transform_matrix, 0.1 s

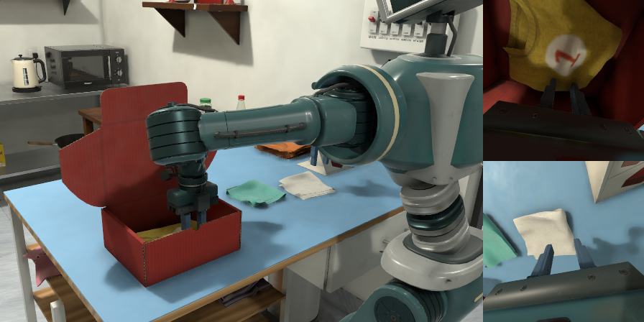R 469 -212 88, 1 4 -100, -16 -99 -4, 40. L 351 358 52, -6 1 -100, 1 -100 -1, 28. Base. Camera -428 869 570, 72 -60 -33, -63 -78 3
right matrix: 0.987 -0.160 0.009 0.469 -0.160 -0.986 0.036 -0.212 0.003 -0.037 -0.999 0.088; gripper: 0.040
left matrix: 0.998 0.005 -0.064 0.351 0.006 -1.000 0.012 0.358 -0.064 -0.013 -0.998 0.052; gripper: 0.028
base: 0.000 0.000 0.000

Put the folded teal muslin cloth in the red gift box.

right matrix: 0.987 -0.160 0.009 0.469 -0.160 -0.986 0.036 -0.212 0.003 -0.037 -0.999 0.089
left matrix: 0.999 0.006 -0.053 0.353 0.007 -1.000 0.012 0.357 -0.053 -0.012 -0.999 0.079
